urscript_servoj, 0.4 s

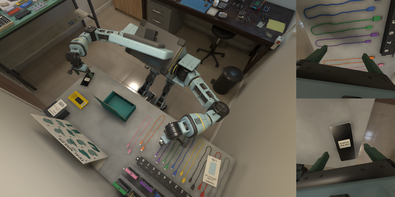R joints 115 73 -73 105 -89 99 -171, 476 -423 911, 1 1 -100, 39 -92 0, 110. L joints 133 68 -87 100 -83 103 -75, 495 411 966, 0 0 -100, 95 -31 0, 110. Torso joints 340. Base. Camera 703 416 1883, -34 -27 -90, -61 79 -1
servoj([2.0014, 1.2691, -1.2808, 1.8378, -1.5606, 1.7339, -2.9783]) # right
rq_move(0) # right
servoj([2.3218, 1.1789, -1.5174, 1.7403, -1.4567, 1.7902, -1.3090]) # left
rq_move(1) # left
set_torso([0.340])
set_base([0.000, 0.000, 0.0000])

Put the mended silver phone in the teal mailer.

servoj([1.9403, 1.2706, -1.3005, 1.8489, -1.5978, 1.6636, -2.9645]) # right
rq_move(51) # right
servoj([2.3081, 1.2482, -1.5051, 1.6855, -1.4858, 1.8016, -1.4272]) # left
